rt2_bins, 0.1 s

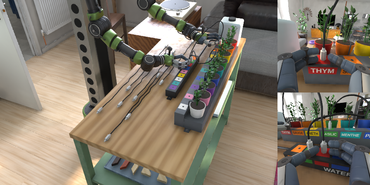R 630 -72 858, 96 29 -5, 29 -96 4, 21, tips 0 -19 128, 12 19 131, -12 19 131. L 732 171 893, 100 4 -2, 4 -100 -5, 20, tips 0 18 128, 12 -19 131, -12 -19 131. Base. Camera 1067 -1294 1627, -43 67 -61, 86 50 -6

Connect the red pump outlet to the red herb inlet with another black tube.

0 119 126 136 127 132 130 200 128 125 128 128 130 128 128 130 127 116 127 133 127 131 126 202 128 130 129 128 127 128 128 125 128 128 128 128
